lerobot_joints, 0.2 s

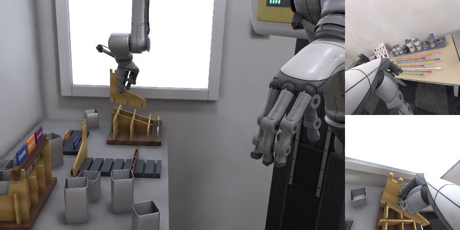R joints -3 103 -77 113 51 -52 -158, 100 -741 200, 9 -19 -98, -91 -42 0, 1, tips 17 41 134, 26 59 135, 7 59 135, -11 47 61. L joints 7 -2 -17 144 -12 -115 11, 445 199 372, 0 0 -100, -100 0 0, 104, tips 9 10 133, 25 -112 135, 6 -113 135, -11 -113 131. Torso joints 924. Base. Camera 883 438 560, -63 -71 -31, -75 66 4
{"right_j1.pos": -3.5, "right_j2.pos": 102.7, "right_j3.pos": -76.5, "right_j4.pos": 112.6, "right_j5.pos": 50.9, "right_j6.pos": -52.2, "right_j7.pos": -158.1, "right_grip.pos": 1, "right_thumb_x.pos": 17.0, "right_thumb_y.pos": 41.5, "right_thumb_z.pos": 134.4, "right_index_x.pos": 25.9, "right_index_y.pos": 58.9, "right_index_z.pos": 135.5, "right_middle_x.pos": 6.9, "right_middle_y.pos": 58.6, "right_middle_z.pos": 135.4, "right_ring_x.pos": -10.7, "right_ring_y.pos": 46.6, "right_ring_z.pos": 60.5, "left_j1.pos": 7.3, "left_j2.pos": -1.7, "left_j3.pos": -16.7, "left_j4.pos": 143.9, "left_j5.pos": -11.9, "left_j6.pos": -115.1, "left_j7.pos": 10.5, "left_grip.pos": 100, "left_thumb_x.pos": 8.8, "left_thumb_y.pos": 10.0, "left_thumb_z.pos": 133.1, "left_index_x.pos": 24.9, "left_index_y.pos": -112.4, "left_index_z.pos": 134.9, "left_middle_x.pos": 6.5, "left_middle_y.pos": -112.6, "left_middle_z.pos": 135.3, "left_ring_x.pos": -11.4, "left_ring_y.pos": -113.2, "left_ring_z.pos": 131.3, "t1.pos": 923.7, "forward.pos": 0.0, "left.pos": 0.0, "turn_left.pos": 0.0}

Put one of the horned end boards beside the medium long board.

{"right_j1.pos": -9.4, "right_j2.pos": 104.3, "right_j3.pos": -79.5, "right_j4.pos": 109.8, "right_j5.pos": 37.0, "right_j6.pos": -43.5, "right_j7.pos": -156.0, "right_grip.pos": 0, "right_thumb_x.pos": 18.8, "right_thumb_y.pos": 56.0, "right_thumb_z.pos": 129.1, "right_index_x.pos": 24.1, "right_index_y.pos": 51.1, "right_index_z.pos": 132.5, "right_middle_x.pos": 6.1, "right_middle_y.pos": 51.3, "right_middle_z.pos": 131.7, "right_ring_x.pos": -10.7, "right_ring_y.pos": 46.0, "right_ring_z.pos": 60.6, "left_j1.pos": 7.3, "left_j2.pos": -1.7, "left_j3.pos": -16.7, "left_j4.pos": 143.8, "left_j5.pos": -12.0, "left_j6.pos": -115.1, "left_j7.pos": 10.5, "left_grip.pos": 100, "left_thumb_x.pos": 8.8, "left_thumb_y.pos": 10.0, "left_thumb_z.pos": 133.1, "left_index_x.pos": 24.9, "left_index_y.pos": -112.4, "left_index_z.pos": 134.9, "left_middle_x.pos": 6.5, "left_middle_y.pos": -112.6, "left_middle_z.pos": 135.3, "left_ring_x.pos": -11.4, "left_ring_y.pos": -113.2, "left_ring_z.pos": 131.3, "t1.pos": 923.7, "forward.pos": 0.0, "left.pos": 0.0, "turn_left.pos": 0.0}
